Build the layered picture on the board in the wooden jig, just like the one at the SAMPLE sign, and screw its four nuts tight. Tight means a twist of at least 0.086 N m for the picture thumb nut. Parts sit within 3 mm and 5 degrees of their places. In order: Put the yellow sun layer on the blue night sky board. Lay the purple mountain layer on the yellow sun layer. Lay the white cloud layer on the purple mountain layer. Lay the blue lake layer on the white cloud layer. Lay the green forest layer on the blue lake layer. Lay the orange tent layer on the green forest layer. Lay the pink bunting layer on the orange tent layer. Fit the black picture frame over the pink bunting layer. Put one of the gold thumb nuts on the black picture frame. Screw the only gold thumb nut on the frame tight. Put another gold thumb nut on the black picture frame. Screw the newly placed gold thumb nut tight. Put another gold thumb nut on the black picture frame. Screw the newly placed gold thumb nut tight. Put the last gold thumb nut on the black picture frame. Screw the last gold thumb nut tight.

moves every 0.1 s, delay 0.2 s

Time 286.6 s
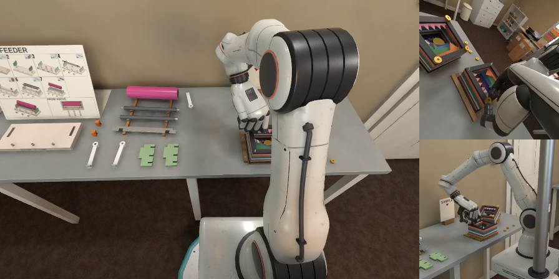C555 R540653373499600501570501429007t524546654i525587656m509562601r486558589l470556580e530539301 E500554

R502498498500443499500l500500502
R502498498501445499500m500501503l501500502
R502498499501447500500t501500500r500500501
R503498499501449500500t501504499i500497499m500501500r500501499l501500499
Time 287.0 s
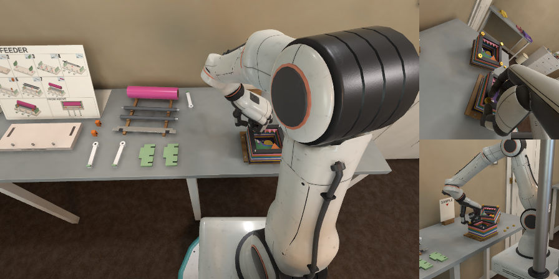C555 R540653373500600499600500508007t524546654i525587656m509561603r486557593l469556584e533531280 E500554

R503499499502454500500t500504500i500497500m500500501r499500500l500499500
R502499500502460500500t500504501i500496501
R501498501502468500500t500503501i500496501r500500501l500500501
R501498500501483500500i500501500
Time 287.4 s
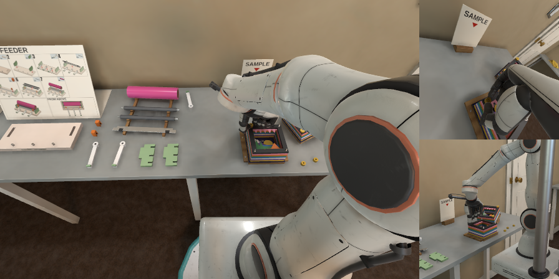C555 R541653373500600499568501574003t524550654i525585656m509562605r486557593l470555584e539529262 E500554

R501499499501498501500t501502498i501496497m500500499r500501499l500501499
R500500499501515501500t501506496i502491495m500500496r500500496l501500496
R499500498501529500500t500503497i501494497m500499495r500500496l501501496
R498500499500539500500t500501500i500497500m500500495r500500496l501501496
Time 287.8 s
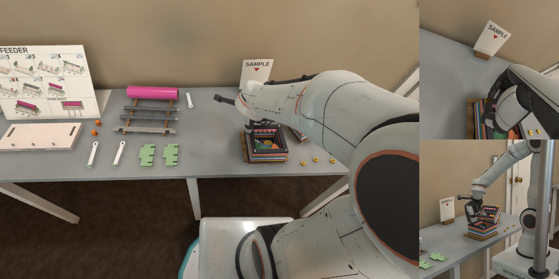C555 R542653373500600500554500584000t525551654i526584656m509562605r486557593l470556584e539529260 E500554

R497500499500545500500r500501497
R497501500499549500500t501503499i500497500m500501497r500501497l500500498
R497502500499553500500t501505498i501496498
R498502501498554500500i501495498l500500499
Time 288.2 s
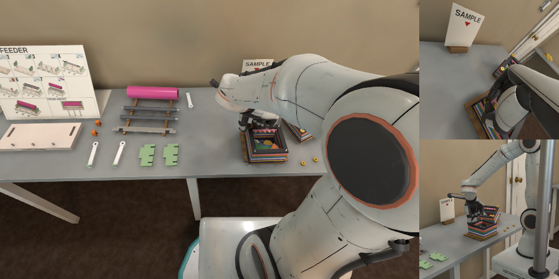C555 R541652373500600502593500537000t524551654i526582656m509562599r486558588l470557579e534530276 E500554

R498502501498557501500t501506498i501494498m500500498r499501498
R498502502499557501500t502507497l500501498
R499502502499558501500i501493497m500500498r500501498
R499503502499558501500t502508497m500501498r500501498
